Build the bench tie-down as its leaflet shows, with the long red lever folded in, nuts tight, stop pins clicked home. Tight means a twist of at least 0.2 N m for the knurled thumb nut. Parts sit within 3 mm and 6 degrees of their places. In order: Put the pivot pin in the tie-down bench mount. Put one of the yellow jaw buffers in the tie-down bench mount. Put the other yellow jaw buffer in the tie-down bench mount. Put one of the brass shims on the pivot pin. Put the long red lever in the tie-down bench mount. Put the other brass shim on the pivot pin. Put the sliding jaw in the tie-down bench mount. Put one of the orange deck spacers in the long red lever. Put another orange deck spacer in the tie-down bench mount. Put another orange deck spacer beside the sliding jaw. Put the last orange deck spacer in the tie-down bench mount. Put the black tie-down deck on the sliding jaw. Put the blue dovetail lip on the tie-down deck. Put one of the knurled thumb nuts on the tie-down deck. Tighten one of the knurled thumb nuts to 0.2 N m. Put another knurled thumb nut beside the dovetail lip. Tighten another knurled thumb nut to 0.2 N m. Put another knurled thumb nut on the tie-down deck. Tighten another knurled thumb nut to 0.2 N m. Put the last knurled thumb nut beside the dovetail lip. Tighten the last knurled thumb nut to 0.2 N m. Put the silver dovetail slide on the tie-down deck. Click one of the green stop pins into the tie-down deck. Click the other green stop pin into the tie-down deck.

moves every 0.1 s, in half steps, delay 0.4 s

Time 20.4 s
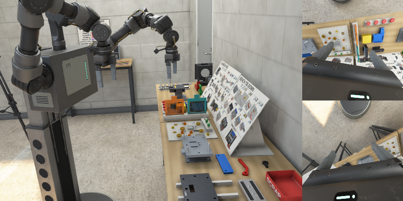C519 R447576541500600500534500594110e401484498 L524593628500600500534500594110e486513676

hold
R500496500 L500496500
R500486500e500486500 L500486500e500486500
R500470500e500470500 L500470500e500470500
R500456500e500458500 L498456500e500458500
R498448500e496454501 L498446500e498452499
R498446500e496454501 L498446500e498452499
R498452500e498454500 L500452498e500454498
R500454500e500454500 L500454498e500454498
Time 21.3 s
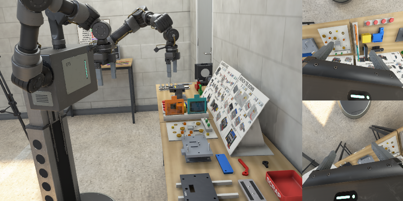C519 R447573541500600500534500594110e401481498 L524590628500600500534500594110e486510676

R500456500e500454500 L502456500e500454500
R500456500e500454500 L500456500e500456500
R500458500e502456500 L500458500e500456500
R500456500e502456500 L500456500e500456500
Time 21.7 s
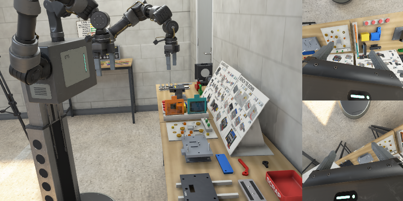C519 R447563541500600500534500594110e400472498 L524580628500600500534500594110e485501676

R500454500e500456500 L500454500e500456500
R500456500e500456500 L500456500e500456500
R500460500e502458500 L500460500e500458502
R500468500e506460499 L500468500e504462501
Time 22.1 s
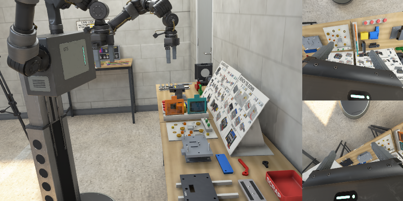C519 R447554541500600500534500594110e400463498 L524571628500600500534500594110e485491676

R500480500e506470499 L500480500e505474503
hold
hold
hold
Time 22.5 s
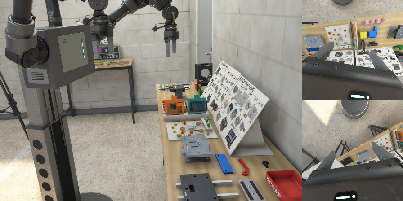C519 R447545541500600500534500594110e400454498 L524562628500600500534500594110e485483676

hold
R498498499
L498500500500504500460
L495508503500520500460
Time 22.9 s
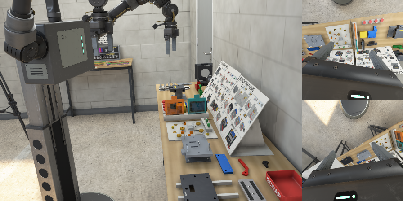C519 R447543541500600500534500594110e401450498 L524560628500600500534500594110e486480676

L493520506500538500460
L490530509500556500460
L490536509500568500460
L486538511500574500460e501508512
